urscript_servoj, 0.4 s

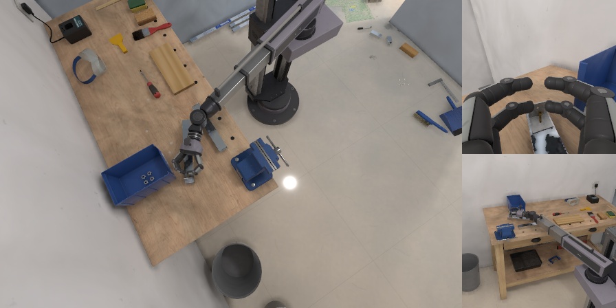R joints 73 146 158 83 -31 6, 463 -914 86, 74 -67 -6, -67 -74 0, 14, tips 18 -15 131, 18 15 131, -18 15 130, -18 -15 130. Torso joints 651. Camera 714 -808 948, -26 11 -96, 52 85 -4
servoj([1.2718, 0.146, 0.158, 1.4504, -0.5377, 0.1073])
rq_move(227)
set_thumb([0.018, -0.015, 0.131])
set_index([0.018, 0.015, 0.131])
set_middle([-0.018, 0.015, 0.130])
set_ring([-0.018, -0.015, 0.130])
set_torso([0.651])

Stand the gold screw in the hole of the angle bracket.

servoj([1.2716, 0.146, 0.158, 1.4355, -0.5377, 0.1206])
set_thumb([0.018, -0.015, 0.130])
set_index([0.018, 0.014, 0.130])
set_ring([-0.018, -0.014, 0.130])
set_torso([0.700])
